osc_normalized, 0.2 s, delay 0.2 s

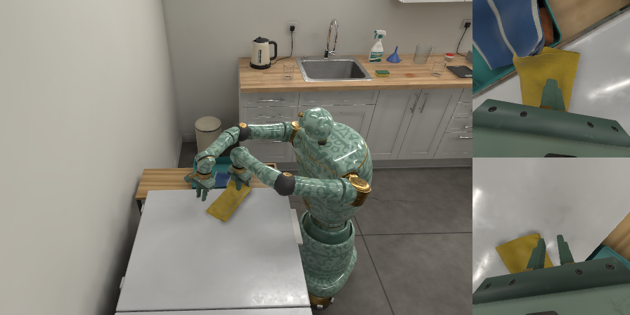R 699 -105 132, 18 3 -98, 46 -89 6, 24. L 501 -125 100, 2 -3 -100, -46 89 -4, 0. Base. Camera 953 1004 1238, -29 -74 -61, -93 37 -1

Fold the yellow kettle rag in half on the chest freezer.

[0.000, 0.000, 0.000, 0.000, 0.000, 0.000, 0.57, -0.026, 0.053, -0.037, 0.006, 0.001, 0.000, 1.00, 0.000, 0.000, 0.000]
